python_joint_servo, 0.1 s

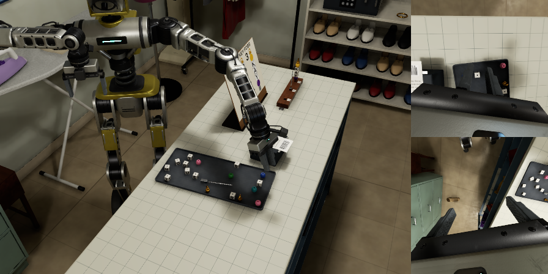R joints 118 29 -95 110 -64 90 -100, 357 -69 332, 0 0 -100, 0 100 0, 110. L joints 78 51 -87 41 -103 65 40, 575 561 122, 24 25 -94, 72 -69 0, 27. Torso joints 473. Base. Camera 1580 311 1113, -77 2 -64, 6 100 -4
right.servo_j([2.063, 0.508, -1.662, 1.924, -1.117, 1.567, -1.746])
right.gripper.move(0.110)
left.servo_j([1.362, 0.886, -1.513, 0.716, -1.806, 1.128, 0.702])
left.gripper.move(0.027)
torso.move(0.473)
base.move(0.000, 0.000, 0.000)

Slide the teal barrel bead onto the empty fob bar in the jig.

left.servo_j([1.340, 0.844, -1.573, 0.780, -1.950, 1.077, 1.023])
